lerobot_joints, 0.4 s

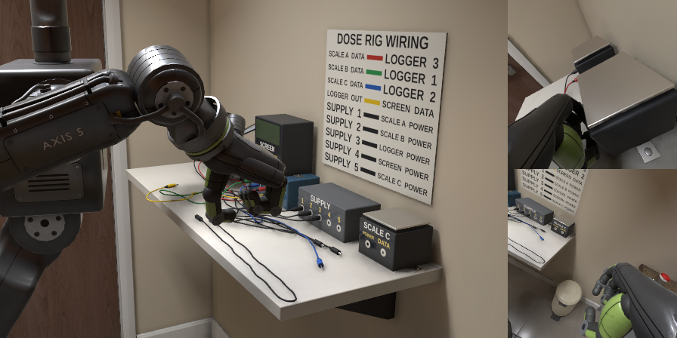R joints 98 118 -76 122 117 -71 -7, 279 -419 263, 0 23 -97, 96 26 6, 10, tips 18 29 106, 17 65 108, 6 43 74, -10 40 66, -21 39 60. L joints 81 67 -108 64 52 -71 125, 461 672 23, 17 14 -98, 29 -95 -8, 0, tips 15 -37 106, 18 -56 108, 7 -45 63, -10 -43 56, -22 -42 51. Torso joints 455. Base. Camera 146 -1071 504, 21 94 -25, 98 -22 1
{"right_j1.pos": 97.7, "right_j2.pos": 118.2, "right_j3.pos": -75.7, "right_j4.pos": 121.6, "right_j5.pos": 116.5, "right_j6.pos": -71.4, "right_j7.pos": -6.6, "right_grip.pos": 10, "right_thumb_x.pos": 17.5, "right_thumb_y.pos": 29.4, "right_thumb_z.pos": 106.4, "right_index_x.pos": 17.5, "right_index_y.pos": 64.9, "right_index_z.pos": 107.9, "right_middle_x.pos": 6.4, "right_middle_y.pos": 43.3, "right_middle_z.pos": 74.4, "right_ring_x.pos": -9.8, "right_ring_y.pos": 40.0, "right_ring_z.pos": 65.7, "right_little_x.pos": -21.4, "right_little_y.pos": 38.9, "right_little_z.pos": 59.6, "left_j1.pos": 81.0, "left_j2.pos": 66.7, "left_j3.pos": -108.3, "left_j4.pos": 64.3, "left_j5.pos": 52.4, "left_j6.pos": -71.1, "left_j7.pos": 124.8, "left_grip.pos": 0, "left_thumb_x.pos": 14.7, "left_thumb_y.pos": -37.0, "left_thumb_z.pos": 105.7, "left_index_x.pos": 18.5, "left_index_y.pos": -56.3, "left_index_z.pos": 108.5, "left_middle_x.pos": 6.6, "left_middle_y.pos": -44.8, "left_middle_z.pos": 62.6, "left_ring_x.pos": -10.3, "left_ring_y.pos": -43.1, "left_ring_z.pos": 56.1, "left_little_x.pos": -21.8, "left_little_y.pos": -41.6, "left_little_z.pos": 50.7, "t1.pos": 455.2, "forward.pos": 0.0, "left.pos": 0.0, "turn_left.pos": 0.0}

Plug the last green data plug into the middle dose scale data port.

{"right_j1.pos": 97.6, "right_j2.pos": 118.2, "right_j3.pos": -75.8, "right_j4.pos": 121.6, "right_j5.pos": 116.5, "right_j6.pos": -71.4, "right_j7.pos": -6.6, "right_grip.pos": 11, "right_thumb_x.pos": 17.3, "right_thumb_y.pos": 29.7, "right_thumb_z.pos": 106.6, "right_index_x.pos": 17.7, "right_index_y.pos": 64.9, "right_index_z.pos": 107.1, "right_middle_x.pos": 6.3, "right_middle_y.pos": 43.4, "right_middle_z.pos": 74.6, "right_ring_x.pos": -9.8, "right_ring_y.pos": 39.9, "right_ring_z.pos": 65.7, "right_little_x.pos": -21.0, "right_little_y.pos": 39.1, "right_little_z.pos": 59.4, "left_j1.pos": 81.1, "left_j2.pos": 67.4, "left_j3.pos": -108.3, "left_j4.pos": 65.7, "left_j5.pos": 51.9, "left_j6.pos": -71.1, "left_j7.pos": 125.0, "left_grip.pos": 0, "left_thumb_x.pos": 15.8, "left_thumb_y.pos": -43.1, "left_thumb_z.pos": 101.7, "left_index_x.pos": 19.5, "left_index_y.pos": -49.4, "left_index_z.pos": 104.5, "left_middle_x.pos": 6.6, "left_middle_y.pos": -44.8, "left_middle_z.pos": 62.5, "left_ring_x.pos": -10.7, "left_ring_y.pos": -42.6, "left_ring_z.pos": 55.7, "left_little_x.pos": -21.3, "left_little_y.pos": -41.5, "left_little_z.pos": 50.6, "t1.pos": 455.2, "forward.pos": 0.1, "left.pos": 0.0, "turn_left.pos": 0.0}
